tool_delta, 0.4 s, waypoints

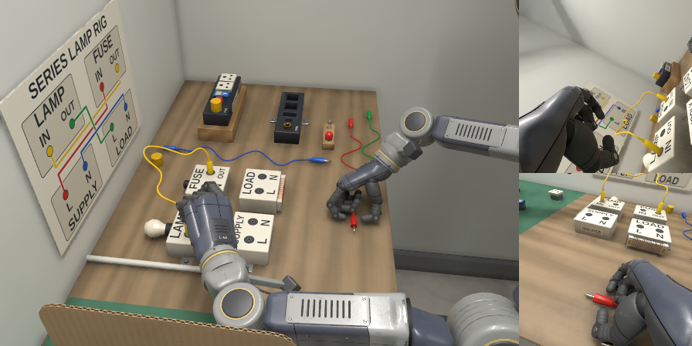R 188 699 690, -7 86 -50, -99 0 14, 15, tips 17 26 106, 17 68 108, 6 43 75, -10 40 66, -21 39 59. L -113 555 570, -53 52 67, -10 74 -66, 15, tips 17 -26 106, 17 -69 108, 6 -43 74, -10 -40 66, -22 -39 59. Base. Camera 698, -1 63 77, 100 1 0

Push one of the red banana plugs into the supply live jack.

R498499502500500500493t500505500i500493500m500500500r500500500l500500500 L500500500500500500499t499501500i500500500m500500500r500500500l501500500 B500500500
